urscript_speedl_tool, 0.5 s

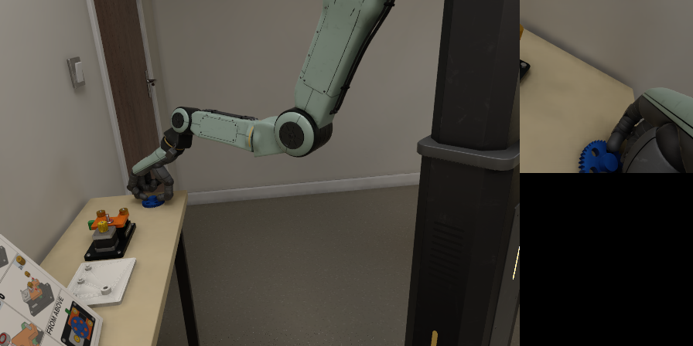R -332 465 1019, -3 100 1, -97 -3 22, 15, tips 22 32 129, 23 81 131, 8 52 89, -13 48 80. Base. Camera 1313, -2 36 93, 100 6 0

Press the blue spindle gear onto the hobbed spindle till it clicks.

speedl(in_tool([0.000, 0.000, 0.000, 0.00, 0.00, 0.00]), a=5)
rq_move(244)
set_thumb([0.000, 0.008, 0.000])
set_index([0.003, -0.019, 0.000])
set_middle([0.000, 0.000, 0.000])
set_ring([0.000, 0.000, 0.000])
set_base([0.000, 0.000, 0.000])
